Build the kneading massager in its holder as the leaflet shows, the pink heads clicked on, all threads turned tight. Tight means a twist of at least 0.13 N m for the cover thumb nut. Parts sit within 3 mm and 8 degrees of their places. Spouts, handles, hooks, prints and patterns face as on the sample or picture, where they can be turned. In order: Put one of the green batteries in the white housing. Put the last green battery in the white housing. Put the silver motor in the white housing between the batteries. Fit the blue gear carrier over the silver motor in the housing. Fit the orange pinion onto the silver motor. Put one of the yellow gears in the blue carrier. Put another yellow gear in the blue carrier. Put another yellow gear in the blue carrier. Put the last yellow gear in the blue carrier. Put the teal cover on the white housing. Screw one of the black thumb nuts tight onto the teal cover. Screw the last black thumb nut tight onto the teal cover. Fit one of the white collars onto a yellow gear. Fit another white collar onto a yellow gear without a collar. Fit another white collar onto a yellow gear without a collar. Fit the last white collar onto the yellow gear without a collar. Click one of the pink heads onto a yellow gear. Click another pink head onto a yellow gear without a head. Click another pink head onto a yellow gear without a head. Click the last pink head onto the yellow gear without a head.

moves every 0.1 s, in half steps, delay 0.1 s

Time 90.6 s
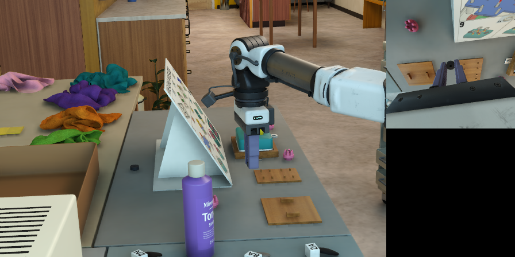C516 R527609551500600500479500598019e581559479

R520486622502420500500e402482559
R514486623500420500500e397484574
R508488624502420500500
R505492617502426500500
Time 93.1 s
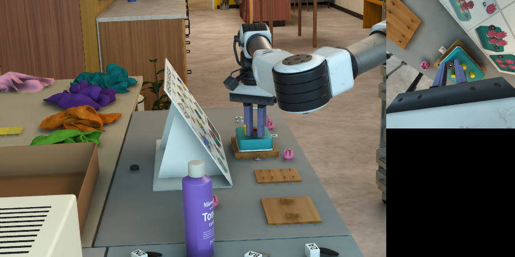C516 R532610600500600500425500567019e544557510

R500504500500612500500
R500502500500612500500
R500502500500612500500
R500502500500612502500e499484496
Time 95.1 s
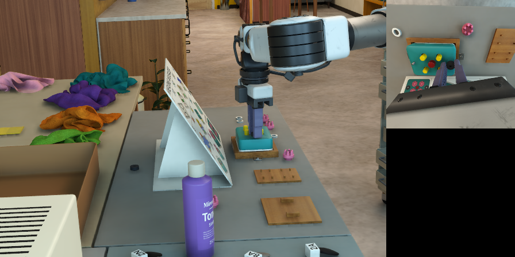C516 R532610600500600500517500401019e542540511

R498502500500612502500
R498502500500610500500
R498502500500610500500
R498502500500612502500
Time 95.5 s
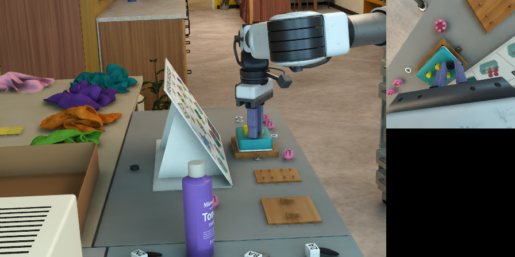C516 R532610600500600500435501424019e542537511

R498502502500604502500
R498502502500568502500
hold
hold
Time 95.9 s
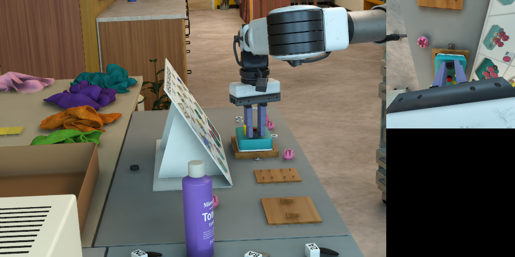C516 R532610600500600500404500473019e541535511

R500502500500500500500
hold
hold
R500502500500486500510e500508500
R500500500500466500507
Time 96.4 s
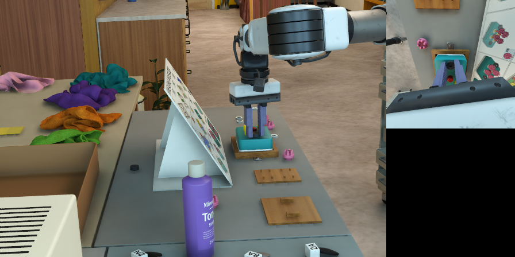C516 R532610600500600500404500472019e541536511

R500500500500434500500
R500500500500404500500
R500500500500388500500e501512496
R498500500500386500500
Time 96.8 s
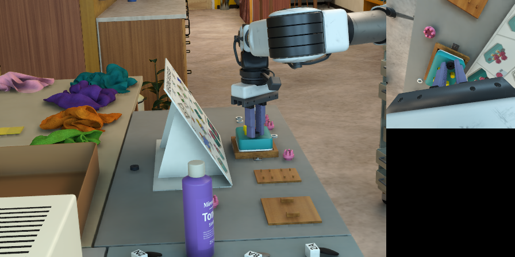C516 R532610600500600500436500423019e542537511

R498500500500386500500
R500500500500386500500
R502500500500386500500e502518498
R500500500500386500500
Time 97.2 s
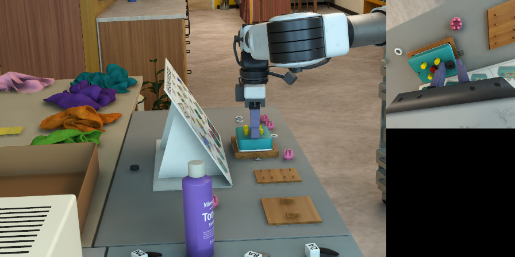C516 R532610600500600500511500401026e542539511

R500500500502386500500
R500500500500386500500
R500500498500386500500
R500500500500386500500
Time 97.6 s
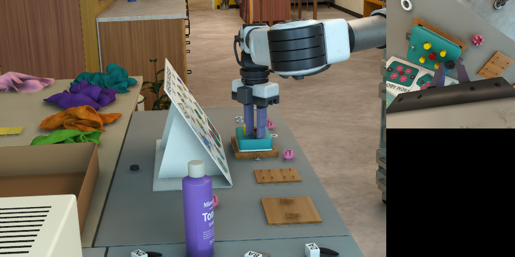C516 R532610600500600500573500431026e542542510

R500500500502384500500
R500500500502384500500e504522497
R500500500500386500500
R500502500500386498500
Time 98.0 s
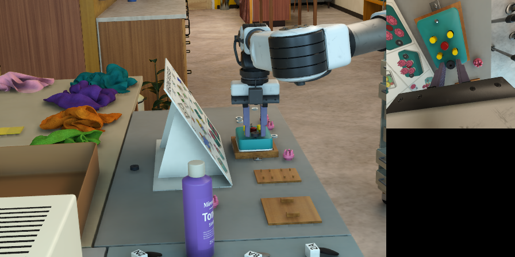C516 R532610600500600500599500516026e542545510

R500502500500386500500
R500500500500386500500
R500500500500386500500
R500500500500386500500e504526497
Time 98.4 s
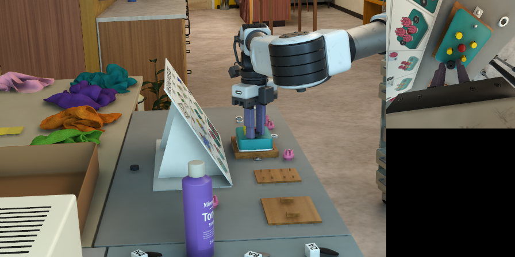C516 R532610600500600500557500582026e543548510

R500500500500386500500
R500500500500386500500
R500500500500386500500
R500500500500386500500
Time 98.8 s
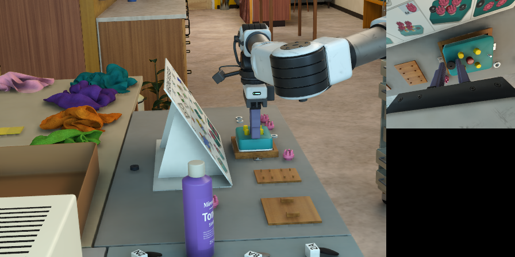C516 R532610600500600500481500598026e543552510

R500500500500386500500
R500500500500386500500e504528501
R500500500500386500500
R500500500500394500484
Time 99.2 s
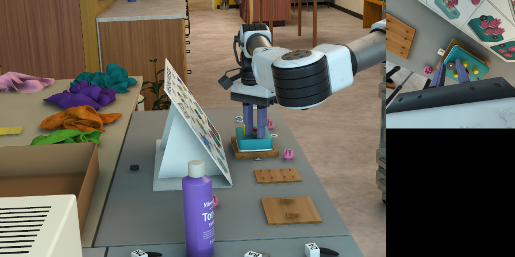C516 R532610600500600500416500554026e544557510

R500500500500442500500
R500500500500502500500
R500500500500560500500
R500500500500596500500
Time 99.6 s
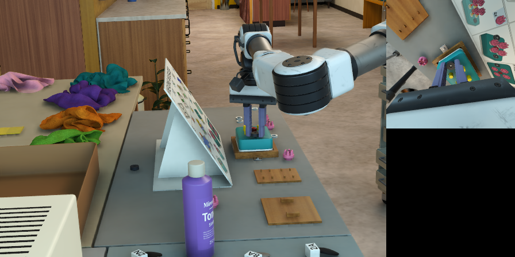C516 R532610600500600500412500547019e544557510

R500500500500612500500
R500500500500614500500
R500500500500614500500e498484498
R500500500500616500500
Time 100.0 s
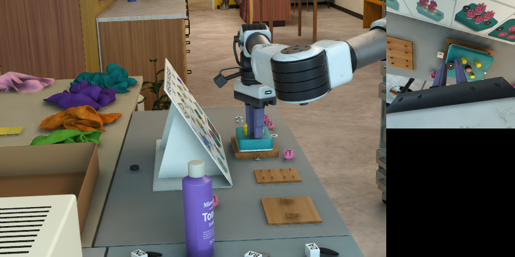C516 R532610600500600500471500596019e543553510

R500500500500616500500
R500500500500614500500
R500500500500614502500
R500500500500616502500
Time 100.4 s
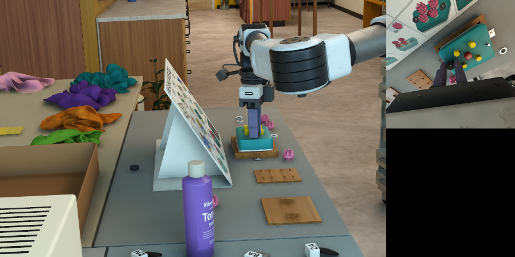C516 R532610600500600500550500587019e543548510

R500500500500616500500e498486500
R500500500500614500500
R500500498500614500500
R500500498500614500500
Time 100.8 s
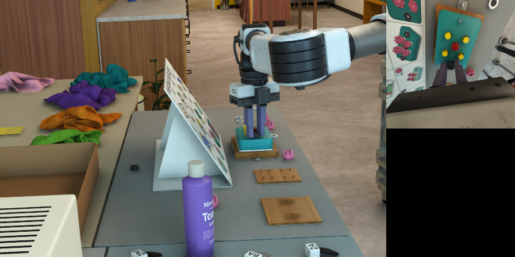C516 R532610600500600501597500524019e542545510

R500500498500616502500
R500500498500616502500
R498500498498614502500e498490502
R498500498498614502500
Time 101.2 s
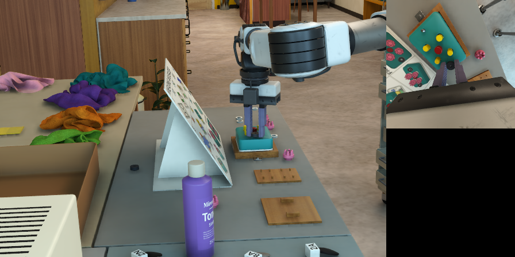C516 R532610600500600501584500446019e542542510

R498500498498614502500
R498500500500614502500
R498500500500616502500
R498500500500616502500
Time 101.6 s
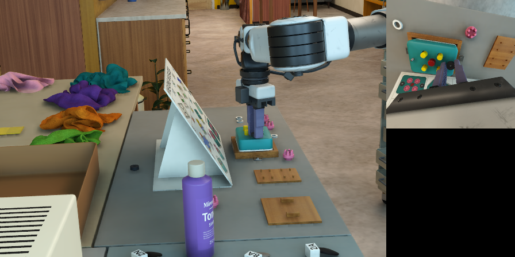C516 R533610600501600500519500402019e542539511

R496500501500614502500e500496498
R496500501500614502500
R496500503500614502500
R496500503500616502500
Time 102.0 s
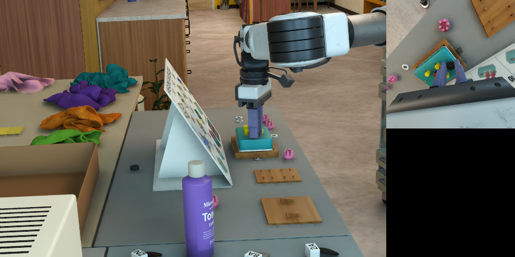C516 R532610600500600500442500418019e542537511

R498500502500616502500
R498500500500608502500
R498500500500570500500
R498500500500528500500
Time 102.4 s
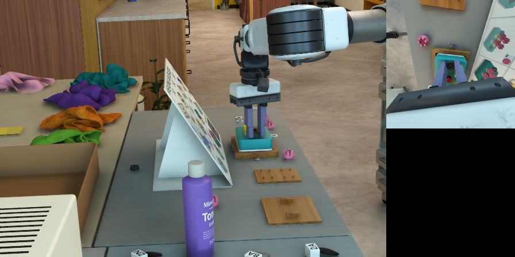C516 R532610600500600500403500475019e541535511

hold
hold
R498500502500486500510
R498500500500468500507e501512496
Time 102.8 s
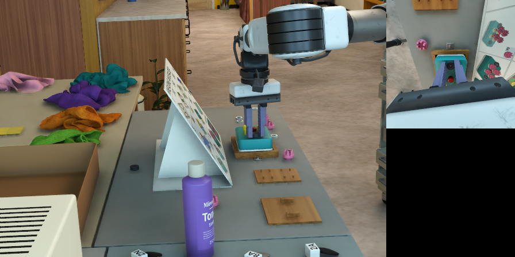C516 R532610600500600500403500474019e541535511

R498500500500434502500
R500500500500404500500
R500500502500388500500
R500500500502386500500
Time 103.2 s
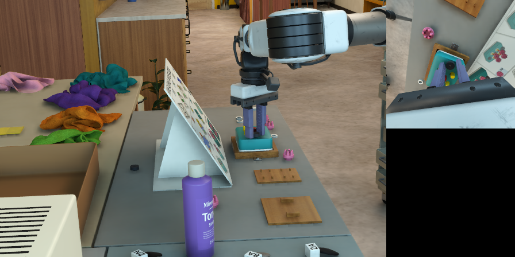C516 R532610600500600500434500425026e541537511

R500500500502386500500e501516496
R500500500500386500500
R500502500500386500500
R502502500500386500500
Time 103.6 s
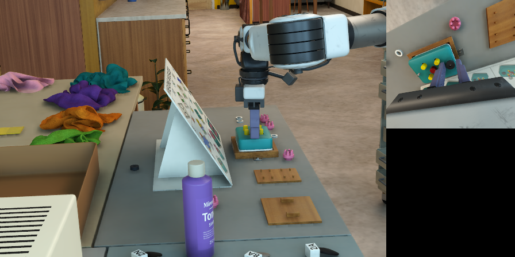C516 R532610600500600500498500400026e542539511

R502500500502384500500
R500498500500384498500e501514496
R500500500500386498500
R500500500500386500500
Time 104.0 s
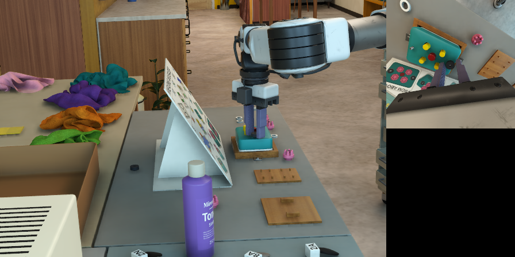C516 R532610600500600500578500437026e542542510

R500500500500386500500e502514498
R500500500500386500500
R500500500500386500500e502520500
R500500500500386500500
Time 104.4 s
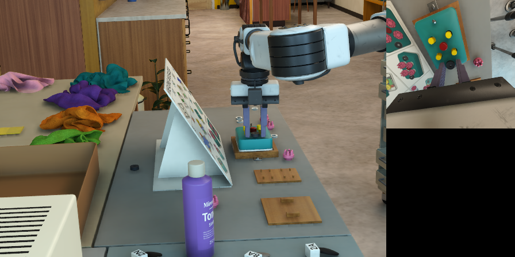C516 R532610600500600500599500512026e542545510

R500500500500386500500
R500502498500386500500
R500500498500386500500
R500500500500386500500e504524497
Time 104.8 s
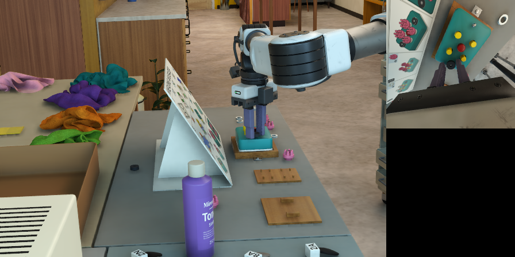C516 R532610600500600500560500580026e543547510

R500500502500386500500
R500500500500384500500
R500500500500386500500
R500500500500386500500
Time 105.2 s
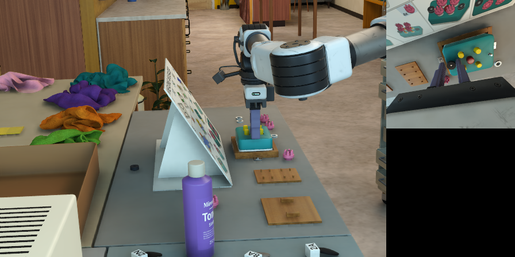C516 R532610600500600500483500599026e543552510

R500500500500386500500e504528501
R500500500500386500500
R500500500500386500500
R500500500500394500484
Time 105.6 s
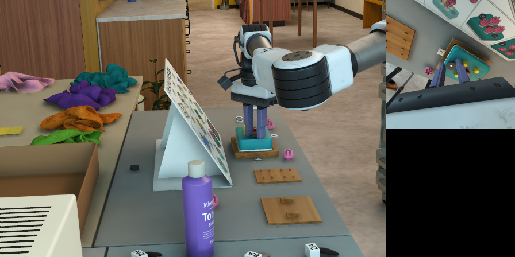C516 R532610600500600500418500557026e544557510

R500502500500444500500
R500500500500502500500
R500500500500560500500
R500500500500594500500
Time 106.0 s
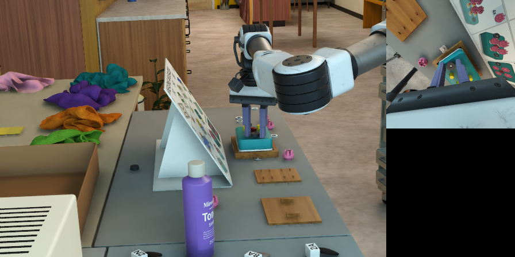C516 R532610600500600501413500550020e544557510

R500500500500612500500
R500500500500616500500e496480501
R500500500500616500500
R500500500500616500500
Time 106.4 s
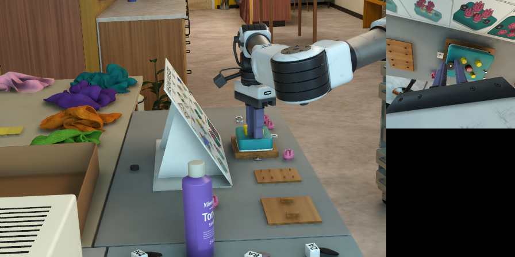C516 R532610600500600501475500597019e543552510

R500500500500616502500
R500500500500616502500
R500500500500614502500e498488502
R500500500500614500500
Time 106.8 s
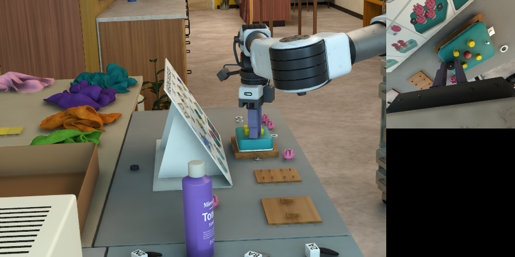C516 R532610600500600501553500585019e543548510

R500500498500616500500
R500500498500616500500
R500500498500616500500
R500500498500616502500
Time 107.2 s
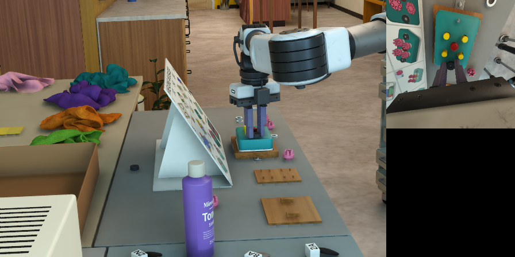C516 R532610600500600501598499519019e542545510

R500500498500616502500
R498500498498614502500e498492502
R498500498498614502500
R498500498498616502500
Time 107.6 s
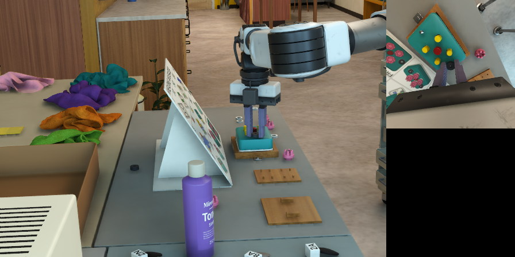C516 R532610600500600501582500442019e542542510

R498500498500616502500
R498500498500616502500
R498500500500614502500
R496500501500616502500
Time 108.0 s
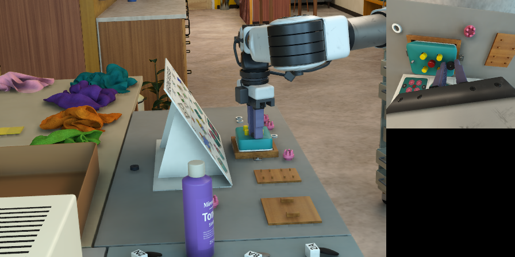C516 R533610600501600500514500401019e542539511

R496500501500616502500e500496498
R496500501500616502500
R496500503500614502500
R496500503500610502500
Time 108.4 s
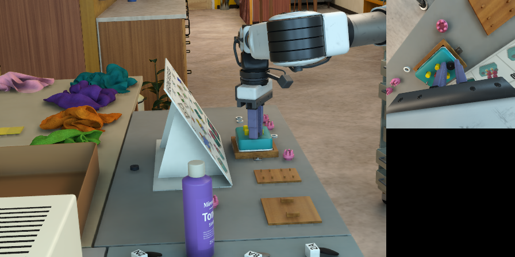C516 R533610600501600500438500422019e541537511

R496500503502590502500
R498500500502566502500
R498500500500554502500
R498500500500546502500
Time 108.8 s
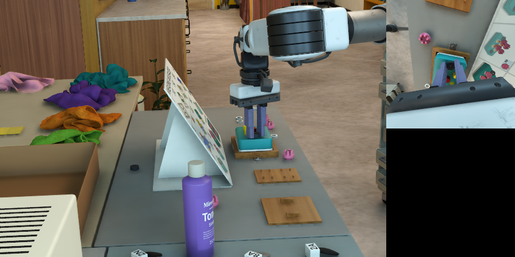C516 R532610600500600500408500460019e541536511

R498500502500530500500
hold
hold
hold
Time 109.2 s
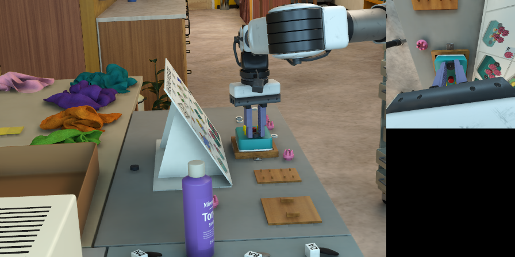C516 R532610600500600500403500477019e541535511

R498500500500486500510
R498500502500468500507e500510500
R498500502500434500500
R498500502500406502500
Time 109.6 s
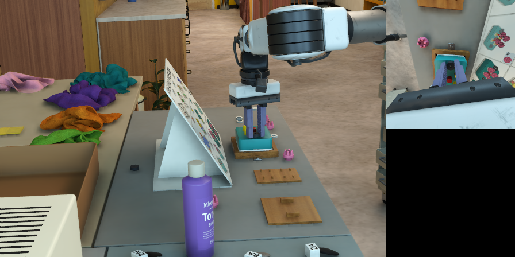C516 R532610600500600500407500464026e541535511

R500498500500390500500
R502500500502388500500e503514493
R500500500502388500500
R500502500500388500500
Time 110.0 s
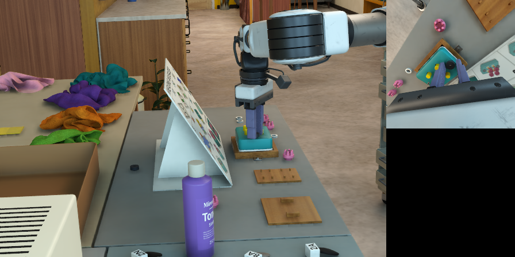C516 R532610600500600501467501406026e542538511

R500502500500388500500
R500500500500388500500
R500500500500388500500e502518498
R500500500500398498484
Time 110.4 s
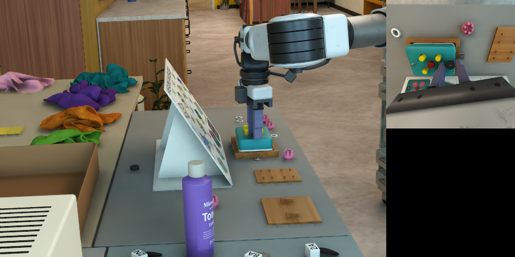C516 R532610600500600500543500410026e542540511

hold
R500500498500498500500
R500500500500536502500
R500500500500552502500
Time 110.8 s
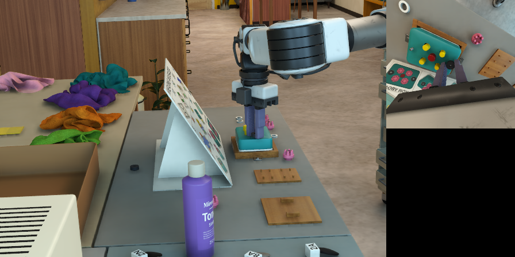C516 R532610600500600500556500417019e542541511

R500500500500556500500
R500500500500556500500
R500500500500556500500
R500500500500556500500
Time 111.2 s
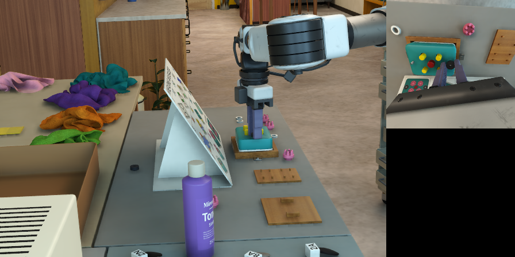C516 R532610600500600500519500402019e541539511

R500500500500556500500
R500500500500556500500e501500496
R500500500500556500500
R500500500500556500500
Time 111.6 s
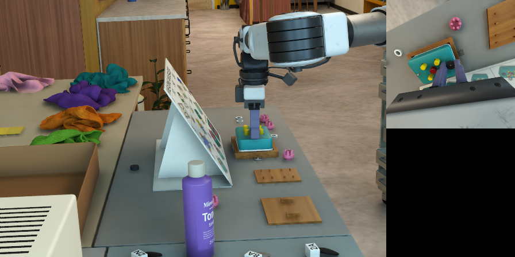C516 R532610600500600500480500402019e541538511

R500500500500554500500
R500500500500554500500
R500498500500556500500
R500498500500556500500
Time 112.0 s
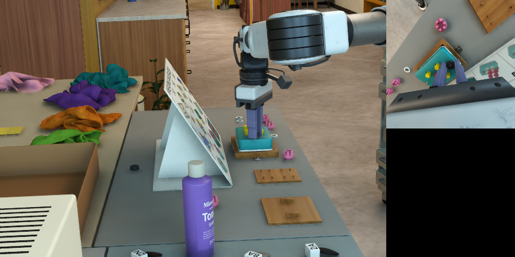C516 R532610600500600500448500415019e541537511

R500500500500556500500
R500500500500556500500
R500498500500556500500
R500498500500554500500
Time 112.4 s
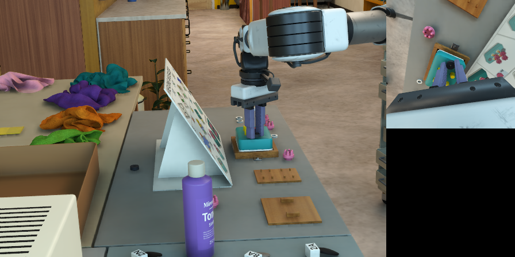C516 R532610600500600500416500446019e541536511

R500498500500554500500
R500500500500552502500
R500500500500534502500
R500498500500514500500
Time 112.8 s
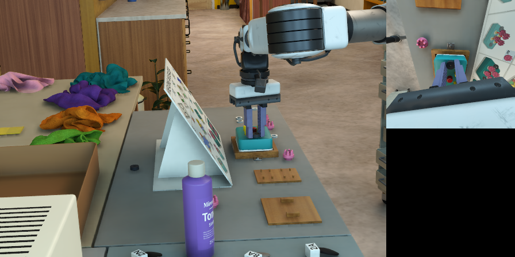C516 R532610600500600500403500476019e541535511

Re500508500
hold
hold
hold
